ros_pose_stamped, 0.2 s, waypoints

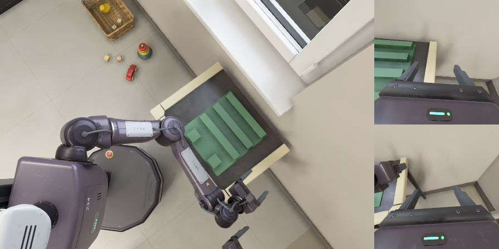R 680 -75 126, 66 47 -58, 58 -81 0, 90. L 685 140 106, 60 58 -55, 69 -72 -1, 90. Base. Camera 409 169 1193, -2 15 -99, 99 12 0
right_pose: {position: {x: 0.6800, y: -0.0749, z: 0.1261}, orientation: {x: -0.848, y: -0.272, z: -0.434, w: 0.140}}
right_gripper: {position: 0.0899}
left_pose: {position: {x: 0.6848, y: 0.1403, z: 0.1061}, orientation: {x: -0.817, y: -0.326, z: -0.440, w: 0.180}}
left_gripper: {position: 0.0899}
base: {forward: 0.0000, left: 0.0000, turn_left: 0.000}

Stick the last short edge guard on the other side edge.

finished: true
